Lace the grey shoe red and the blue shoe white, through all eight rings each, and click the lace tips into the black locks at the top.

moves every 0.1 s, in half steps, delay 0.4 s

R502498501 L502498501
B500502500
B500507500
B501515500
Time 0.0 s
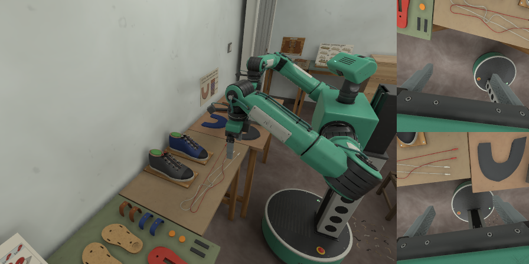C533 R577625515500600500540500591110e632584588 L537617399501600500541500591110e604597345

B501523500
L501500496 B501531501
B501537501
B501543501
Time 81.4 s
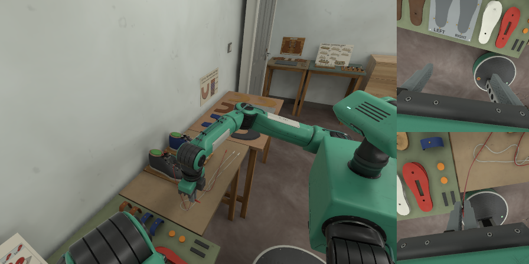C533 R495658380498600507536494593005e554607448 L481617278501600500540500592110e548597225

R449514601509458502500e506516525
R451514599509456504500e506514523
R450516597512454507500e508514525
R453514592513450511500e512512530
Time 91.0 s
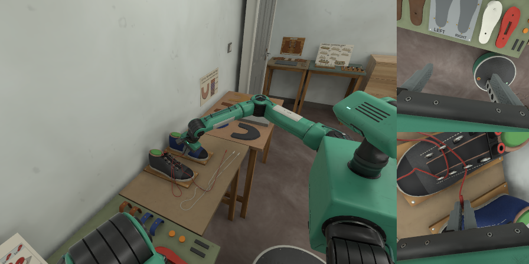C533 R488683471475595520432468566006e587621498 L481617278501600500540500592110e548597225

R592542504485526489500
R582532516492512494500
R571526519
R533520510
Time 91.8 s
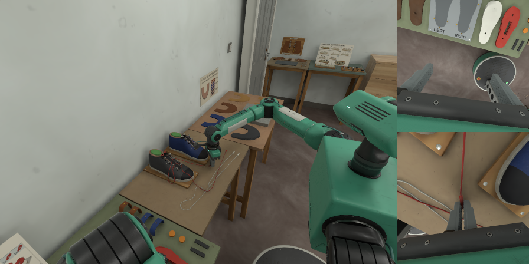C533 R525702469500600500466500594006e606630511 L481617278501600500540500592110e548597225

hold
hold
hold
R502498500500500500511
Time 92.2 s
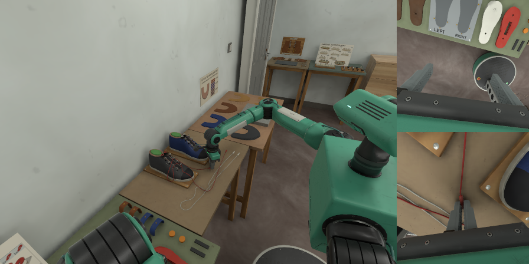C533 R521706467501600500466500594006e602631509 L481617278501600500540500592110e548597225

hold
hold
hold
hold
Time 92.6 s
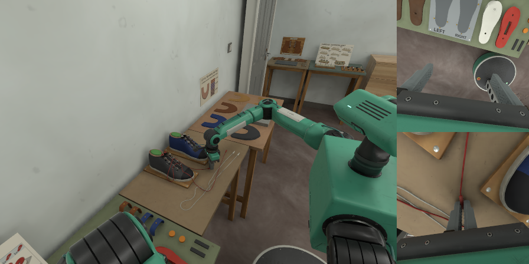C533 R521706468501600500466500594007e602631509 L481617278501600500540500592110e548597225

R496496499
R486494495
R479494491
R477498489
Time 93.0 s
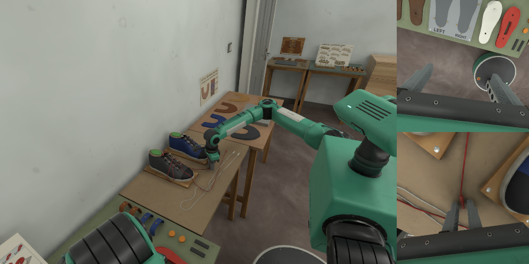C533 R521706468501600500466500594017e602631509 L481617278501600500540500592110e548597225

R482502492
R489504497
R496504499
hold
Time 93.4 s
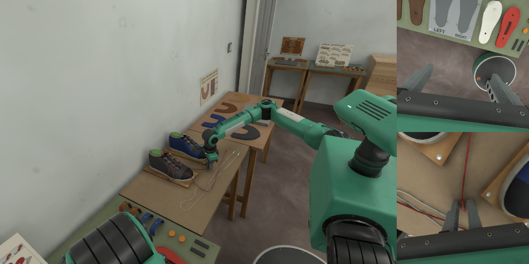C533 R517705466501600500466500594017e598631507 L481617278501600500540500592110e548597225

hold
hold
hold
hold
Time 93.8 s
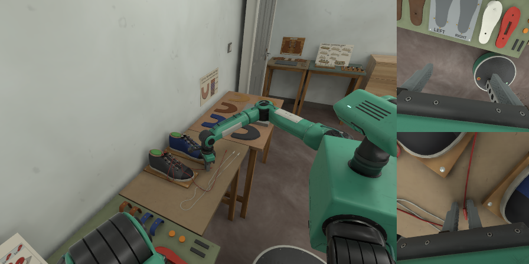C533 R515706465501600500466500594017e596632505 L481617278501600500540500592110e548597225

hold
hold
hold
hold
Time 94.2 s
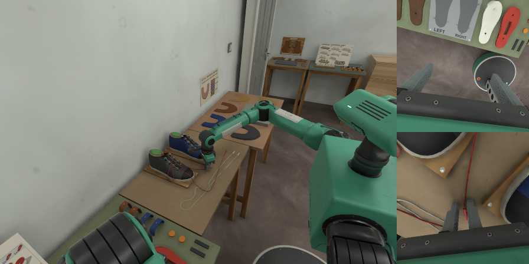C533 R515706465501600500466500594017e596632505 L481617278501600500540500592110e548597225

hold
hold
hold
hold
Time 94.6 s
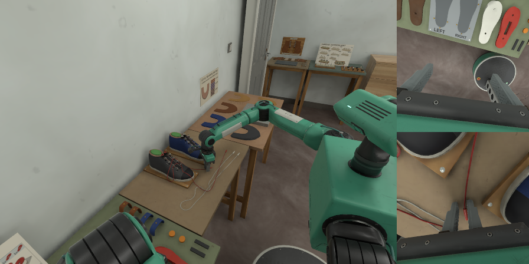C533 R515706465501600500466500594017e596632505 L481617278501600500540500592110e548597225

hold
hold
hold
hold
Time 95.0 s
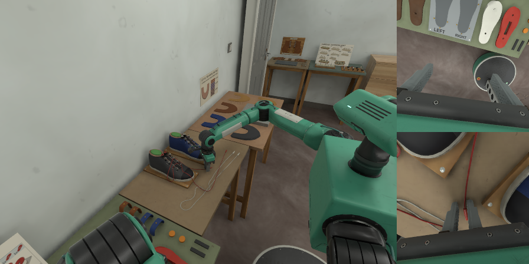C533 R515706465501600500466500594017e596632505 L481617278501600500540500592110e548597225

hold
hold
hold
hold
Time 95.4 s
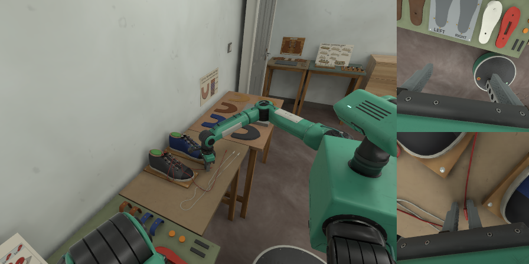C533 R515706465501600500466500594017e596632505 L481617278501600500540500592110e548597225

hold
hold
hold
hold
